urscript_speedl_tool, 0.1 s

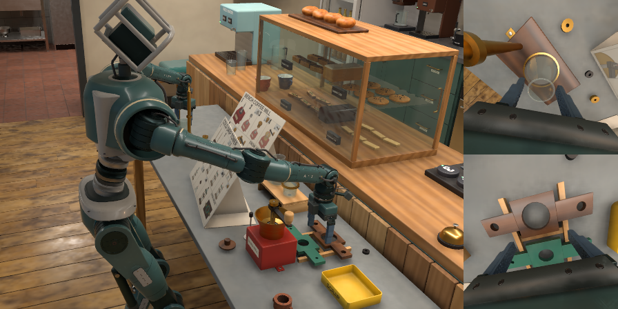R 322 923 1420, -1 100 -2, 36 -1 -93, 104. L -206 859 2242, -1 100 1, 85 1 -52, 65. Base. Camera 982, 1 42 91, 100 -3 0

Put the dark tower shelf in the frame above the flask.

speedl(in_tool([0.007, 0.000, 0.020, 0.00, 0.00, 0.00]), a=5) # right
rq_move(14) # right
speedl(in_tool([0.000, 0.000, 0.000, 0.00, 0.00, 0.00]), a=5) # left
rq_move(105) # left
set_base([0.000, 0.000, 0.00])
